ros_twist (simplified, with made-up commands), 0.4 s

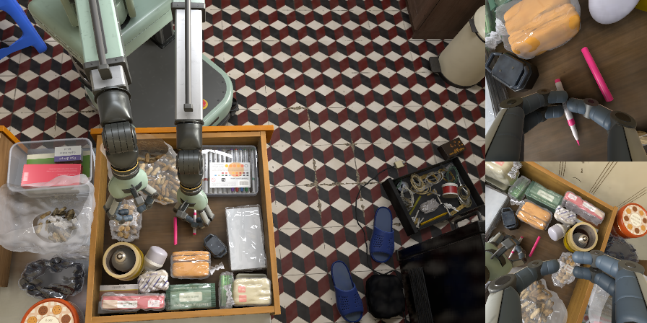R 506 -501 214, 32 -32 -89, -32 -92 22, 17, tips 0 -17 130, 12 16 131, -12 16 131. L 594 -390 13, 33 -32 -89, -92 -33 -22, 1, tips 0 10 129, 12 -6 129, -12 -10 130. Camera 813 -567 1268, -18 31 -93, 75 66 8

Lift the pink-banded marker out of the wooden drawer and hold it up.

right_twist: {linear: {x: 0.000, y: 0.000, z: 0.000}, angular: {x: 0.00, y: 0.00, z: 0.00}}
right_gripper: {position: 0.017}
right_thumb: {thumb_x: 0.000, thumb_y: 0.000, thumb_z: 0.000}
right_index: {index_x: 0.000, index_y: 0.000, index_z: 0.000}
right_middle: {middle_x: 0.000, middle_y: 0.000, middle_z: 0.000}
left_twist: {linear: {x: 0.000, y: 0.000, z: 0.000}, angular: {x: 0.00, y: 0.00, z: 0.00}}
left_gripper: {position: 0.000}
left_thumb: {thumb_x: 0.000, thumb_y: 0.000, thumb_z: 0.000}
left_index: {index_x: 0.000, index_y: 0.003, index_z: -0.001}
left_middle: {middle_x: 0.000, middle_y: 0.003, middle_z: 0.000}
